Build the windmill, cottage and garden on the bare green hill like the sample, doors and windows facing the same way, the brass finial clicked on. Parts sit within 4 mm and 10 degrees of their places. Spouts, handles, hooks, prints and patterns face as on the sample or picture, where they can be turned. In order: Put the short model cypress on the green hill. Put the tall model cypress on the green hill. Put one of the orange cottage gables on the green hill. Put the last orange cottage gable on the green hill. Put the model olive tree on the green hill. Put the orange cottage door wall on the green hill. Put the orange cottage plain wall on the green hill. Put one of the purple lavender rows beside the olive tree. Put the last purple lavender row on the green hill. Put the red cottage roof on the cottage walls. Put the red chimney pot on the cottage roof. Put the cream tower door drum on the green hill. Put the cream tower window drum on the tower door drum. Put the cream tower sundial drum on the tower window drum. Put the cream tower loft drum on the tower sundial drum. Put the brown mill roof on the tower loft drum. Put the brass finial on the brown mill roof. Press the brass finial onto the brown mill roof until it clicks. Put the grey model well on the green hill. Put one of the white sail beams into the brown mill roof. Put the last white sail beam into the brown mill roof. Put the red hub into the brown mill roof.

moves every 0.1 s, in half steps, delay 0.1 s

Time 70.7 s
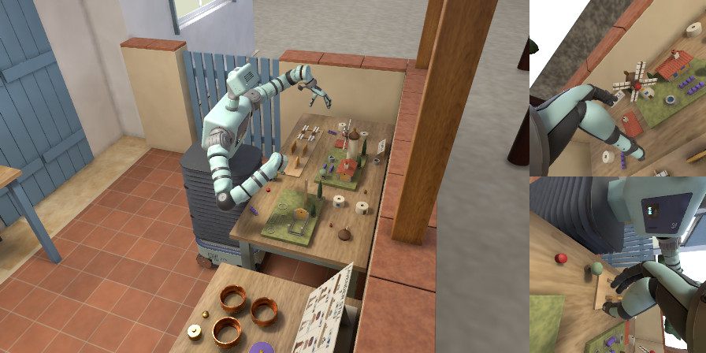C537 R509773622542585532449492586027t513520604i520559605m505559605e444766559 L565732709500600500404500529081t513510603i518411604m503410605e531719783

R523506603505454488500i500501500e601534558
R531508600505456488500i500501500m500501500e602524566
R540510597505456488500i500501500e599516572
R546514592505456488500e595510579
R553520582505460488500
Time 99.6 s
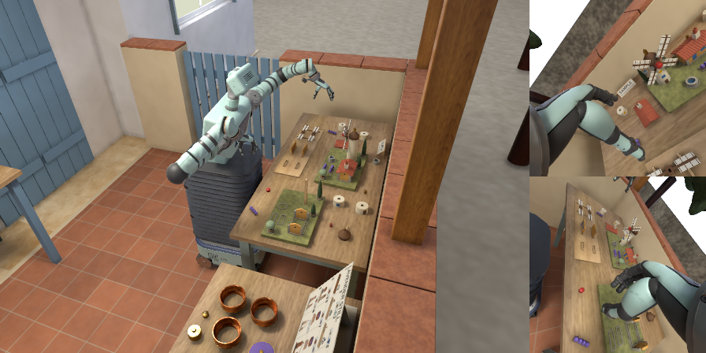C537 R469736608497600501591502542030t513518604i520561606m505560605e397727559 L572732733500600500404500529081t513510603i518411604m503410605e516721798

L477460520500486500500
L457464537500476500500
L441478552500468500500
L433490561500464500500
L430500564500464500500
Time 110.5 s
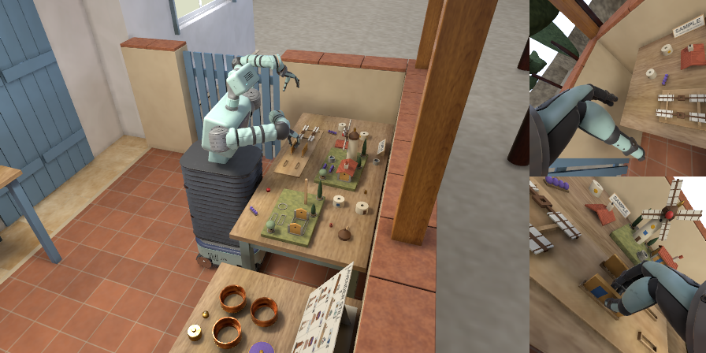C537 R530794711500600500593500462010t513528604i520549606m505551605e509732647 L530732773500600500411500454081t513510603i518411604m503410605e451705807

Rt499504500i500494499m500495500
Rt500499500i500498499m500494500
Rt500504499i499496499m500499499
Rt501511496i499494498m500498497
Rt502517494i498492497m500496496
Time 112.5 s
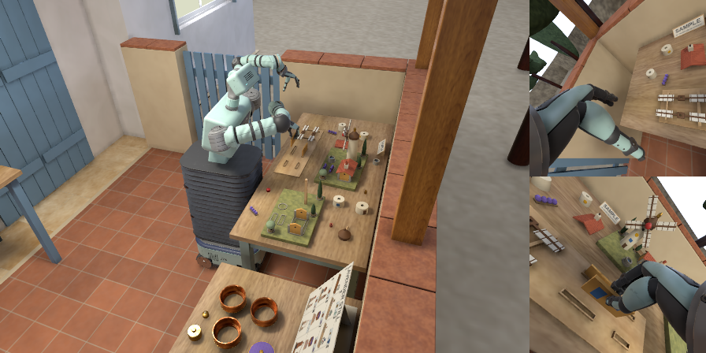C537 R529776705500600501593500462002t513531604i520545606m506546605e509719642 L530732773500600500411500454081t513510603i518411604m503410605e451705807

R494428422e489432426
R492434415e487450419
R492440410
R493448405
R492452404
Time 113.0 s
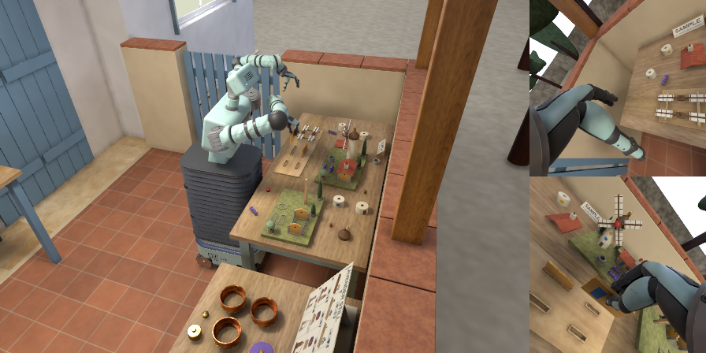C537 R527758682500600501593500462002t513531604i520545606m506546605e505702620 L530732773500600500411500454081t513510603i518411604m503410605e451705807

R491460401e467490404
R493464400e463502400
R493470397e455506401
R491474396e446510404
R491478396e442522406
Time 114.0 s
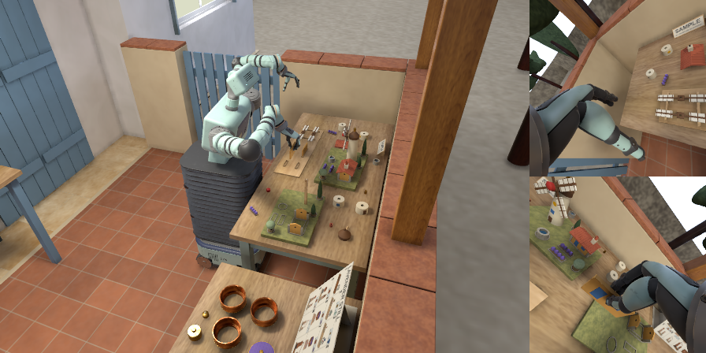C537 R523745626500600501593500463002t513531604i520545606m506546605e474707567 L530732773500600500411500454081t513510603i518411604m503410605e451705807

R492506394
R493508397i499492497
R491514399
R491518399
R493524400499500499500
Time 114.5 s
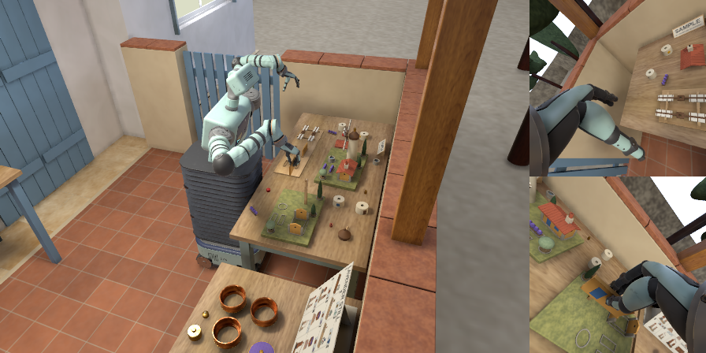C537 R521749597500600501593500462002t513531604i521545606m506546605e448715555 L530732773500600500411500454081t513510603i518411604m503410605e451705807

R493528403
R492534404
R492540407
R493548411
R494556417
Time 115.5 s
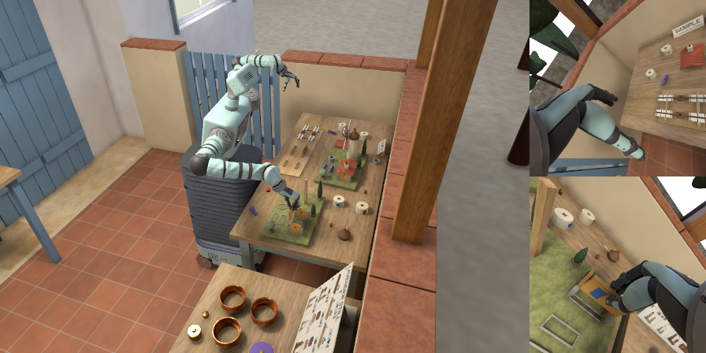C537 R518776553500600501593500462002t513531604i521545606m506546605e424714555 L530732772500600500411500454081t513510603i518411604m503410605e451705807

hold
hold
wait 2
R500496503t503516494i497492497
hold
R500496503
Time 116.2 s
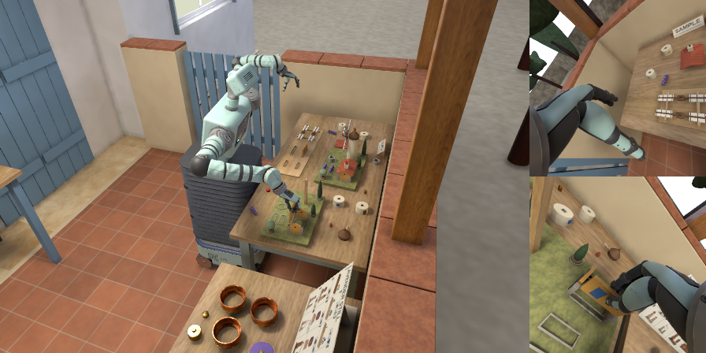C537 R518778553500600500593500462002t513531604i521545606m506546605e425715555 L530732772500600500411500454081t513510603i518411604m503410605e451705807

hold
hold
R496500499504502496500
R494502498508502494500
R494500498507502495500
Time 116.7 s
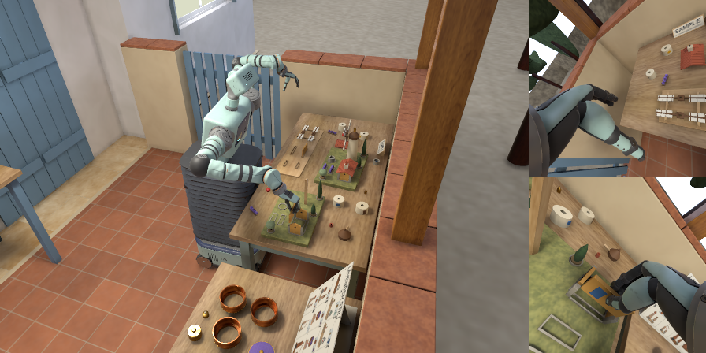C537 R518778552502600502592499461002t513531604i521545606m506546605e424715555 L530732772500600500411500454081t513510603i518411604m503410605e451705807

R496500499
R497502500501500499500 L499498501
R499502501
R499500499
R499500499
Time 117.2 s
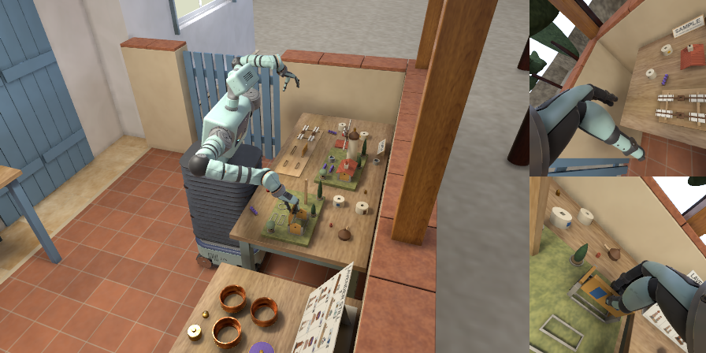C537 R518780552504600505592498461002t513531604i521545606m506546605e423714555 L530732772500600500411500454081t513510603i518411604m503410605e451705807

R497500500
R499502501497502500500
R500502503
R499500504496500502500
R499500504495500503500
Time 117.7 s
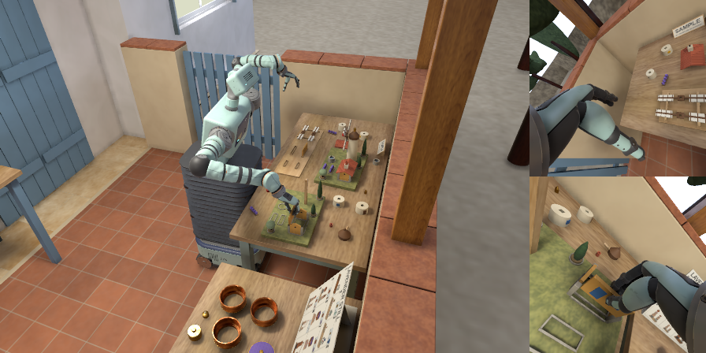C537 R518781552504600503592498460002t513531604i521545606m506546605e424715555 L530732772500600500411500454081t513510603i518411604m503410605e451705807

R499502504493500502500
hold
hold
R499496501
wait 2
R499502501
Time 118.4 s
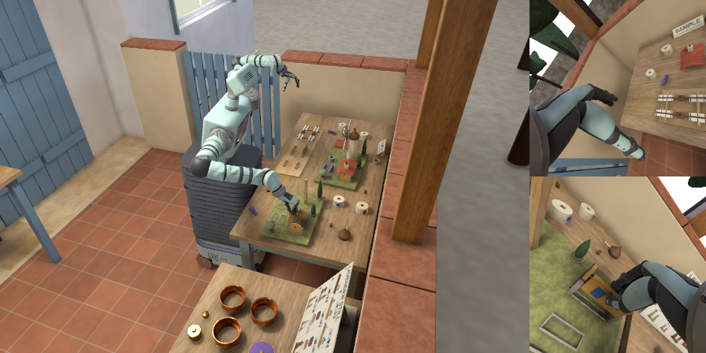C537 R518782553502600500592498460002t513531604i521545606m506546605e425716554 L530732772500600500411500454081t513510603i518411604m503410605e451705807

R499506501500498500500
R499512501
R499516501
R497518500
R497518500
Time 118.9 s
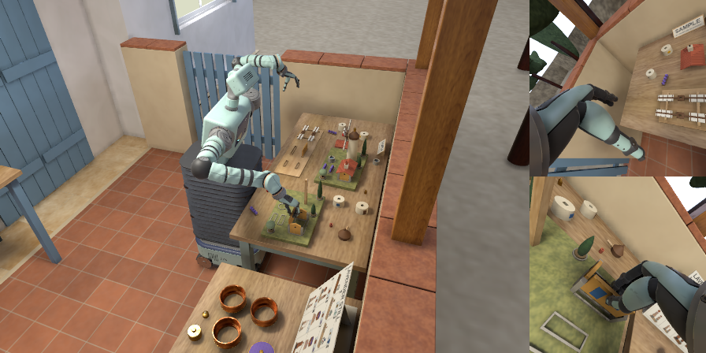C537 R518786553502600500592498461002t513531604i521545606m506546605e425717554 L530732772500600500411500454081t513510603i518411604m503410605e451705807

R499516501
R499512501
R499508501
R497506500
R497506500
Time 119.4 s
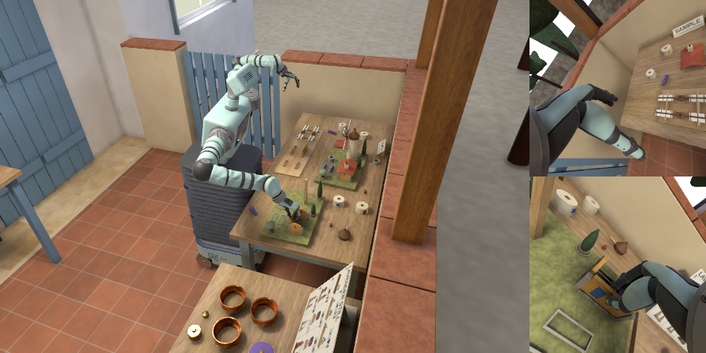C537 R518790553502600500592498461002t513531604i521545606m506546605e426720553 L530732772500600500411500454081t513510603i518411604m503410605e451705807

R499508501
R499504501
hold
hold
Rt504516494i497491497m499494498
hold
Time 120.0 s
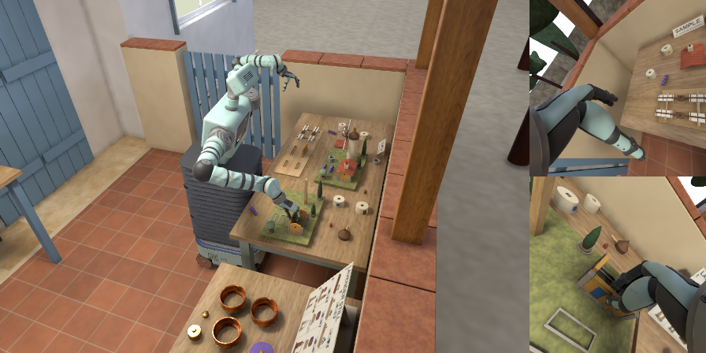C537 R518792553502600500592498461002t513531604i521545606m506546605e427720553 L530732772500600500411500454081t513510603i518411604m503410605e451705807

hold
R497500500
hold
hold
Rt502508497i499495498m500497498
Rt500499500i500499500m500499500
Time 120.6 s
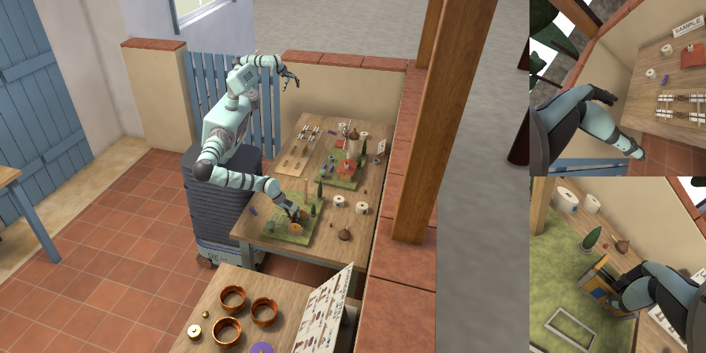C537 R518792553502600500592498461002t513531604i520545606m505546606e427720553 L530732773500600500411500454081t513510603i518411604m503410605e451705807

Ri500501500m500501500
Rt500499500i500502500m500502500
Rt500499500i499502500m500503500
Rt500498500i500507501m500503500
Rt500492500i500511498m500508500
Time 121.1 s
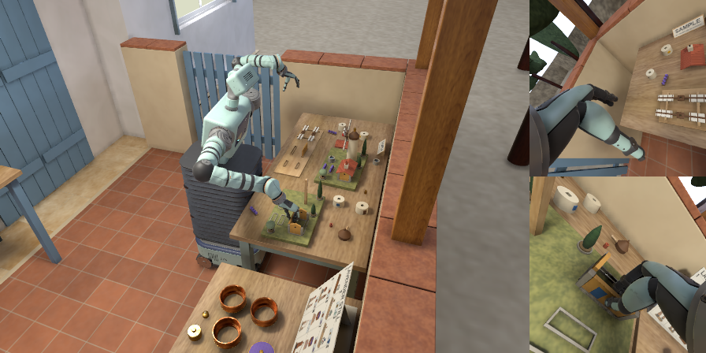C537 R518792553502600500592498461007t513528605i519545606m505549606e427721553 L530732772500600500411500454081t513510603i518411604m503410605e451705807

Rt500491500i500514497
Rt500495500i500509498
Rt499500500i501504500
Rt500502500i501499501
hold
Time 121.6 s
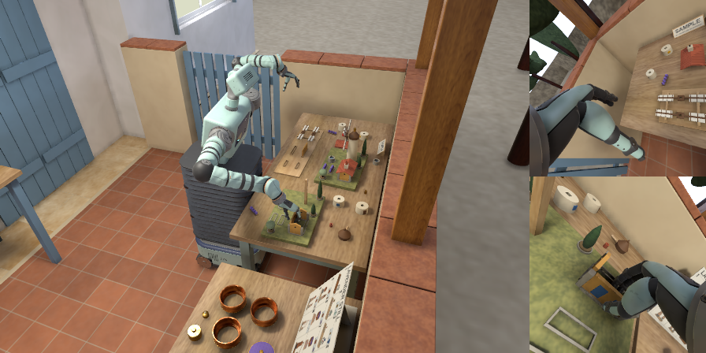C537 R518792553502600500592498461023t513522605i520558605m505556606e427721553 L530732772500600500411500454081t513510603i518411604m503410605e451705807

hold
hold
hold
hold
hold
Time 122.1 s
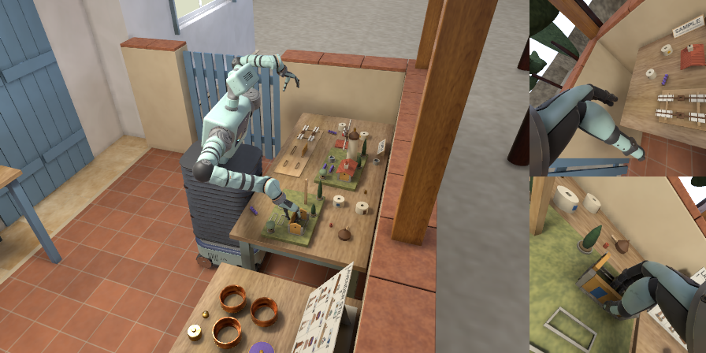C537 R518792553502600500592498461021t513523605i520556605m505556606e427721553 L530732772500600500411500454081t513510603i518411604m503410605e451705807

hold
hold
hold
hold
hold
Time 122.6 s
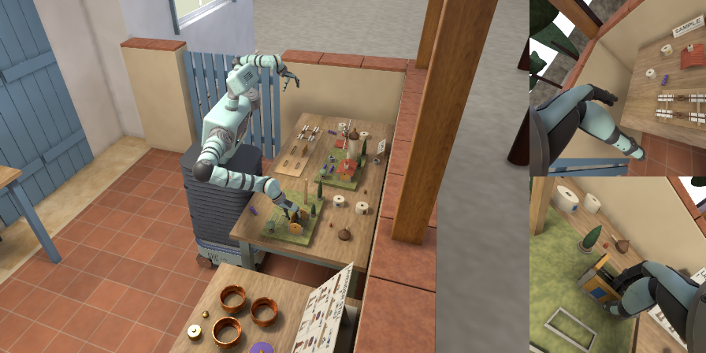C537 R518792553502600500592498461021t513523605i520556605m505556606e427721553 L530732772500600500411500454081t513510603i518411604m503410605e451705807

hold
hold
hold
hold
R499480501
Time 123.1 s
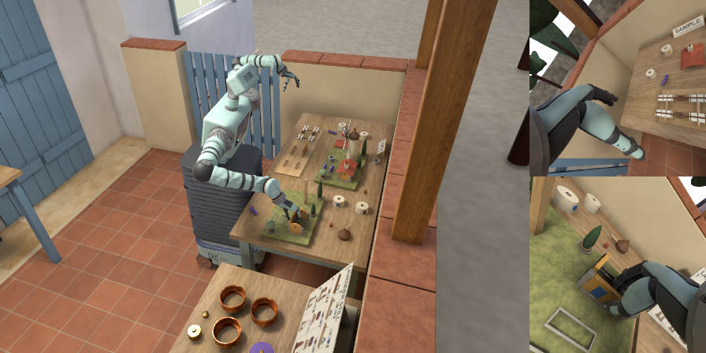C537 R518792553502600500592498461021t513523605i520556605m505556606e427721553 L530732772500600500411500454081t513510603i518411604m503410605e451705807

R499462501
R498442509
R498424520
R504416541
R509418562
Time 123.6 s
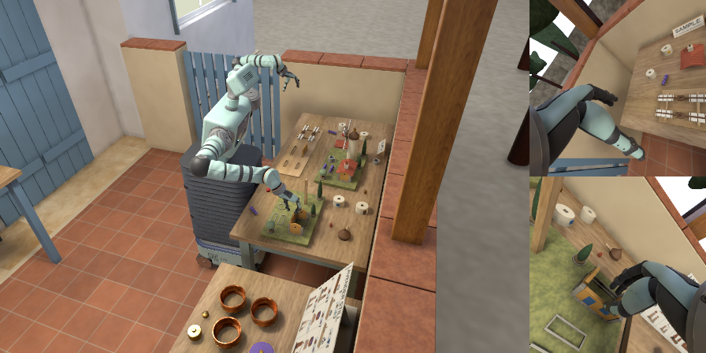C537 R518778556502600500592498461021t513523605i520556605m505556606e424715555 L530732772500600500411500454081t513510603i518411604m503410605e451705807

R512426577
R512436586
R515444591
R515452594t500499500i500501500m500501500e566518495
R514458598
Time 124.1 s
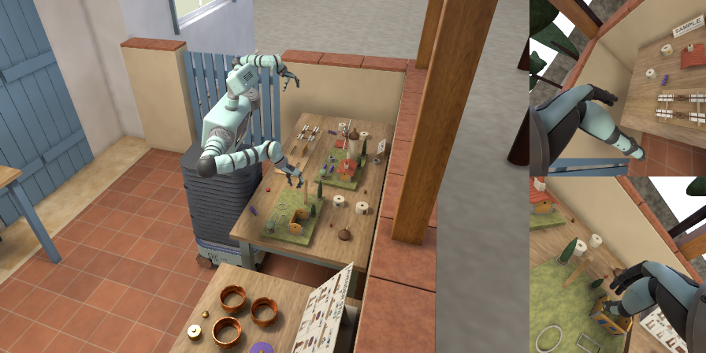C537 R522760579502600500592498461021t513523605i520556605m505556606e431716554 L530732772500600500411500454081t513510603i518411604m503410605e451705807

R514464601
R516470602t500499500i500501500
R516474602t500499500m500501500
R516478602500500503500
R516482605t500499500i500501500m500501500
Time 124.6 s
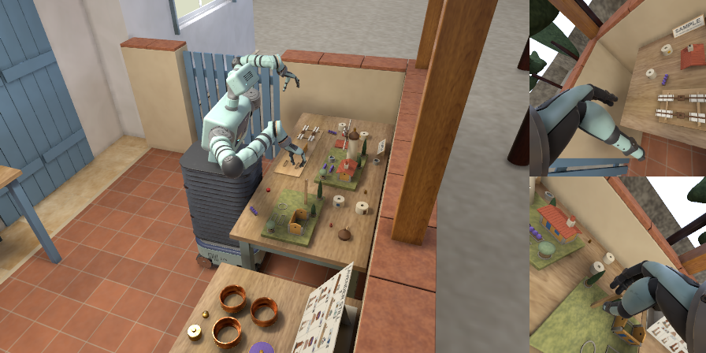C537 R527752607502600500592498461024t513521605i520557605m505557606e456719556 L530732772500600500411500454081t513510603i518411604m503410605e451705807

R516488605
R516492605t500499500i500501500m500501500
R516496605
R515502604t500499500i500501500m500501500
R516506602503498500500t500499500e571490582
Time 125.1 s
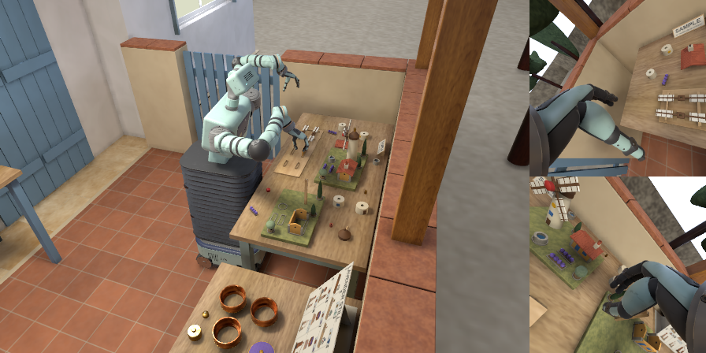C537 R533750636501600499592499461026t512520605i520558605m505559606e484711573 L530732773500600500411500454081t513510603i518411604m503410605e451705807

R516510602t500498500i500501500m500501500e565496587
R516516602t500499500e558498589
R514520601t500499500i500501500m500501500e551504593
R513526600e544512592
R516528597t500499500i500501500e537520594
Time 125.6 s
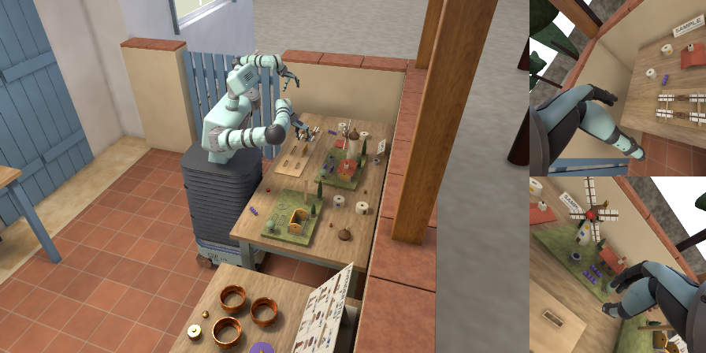C537 R539755665500600499592499461028t512519605i520560606m505560606e502708598 L530732773500600500411500454081t513510603i518411604m503410605e451705807

R514536596e532534593
R514542593
R515552588
R515558583503498500500
R510564573
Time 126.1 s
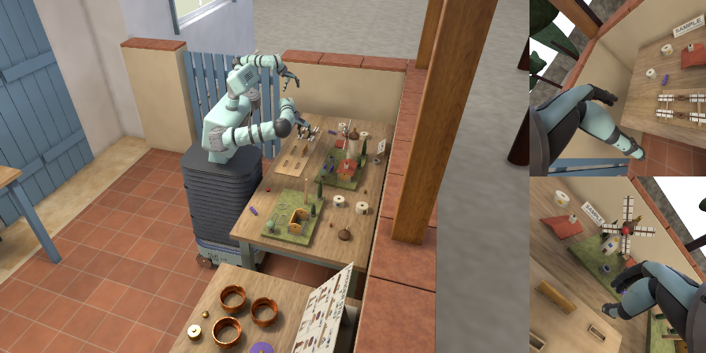C537 R543768692500600499592499462029t512518605i520560606m505560606e510715625 L530732773500600500411500454081t513510603i518411604m503410605e451705807

R509568559
R505560539e500558543
R502544518
R500522506
hold
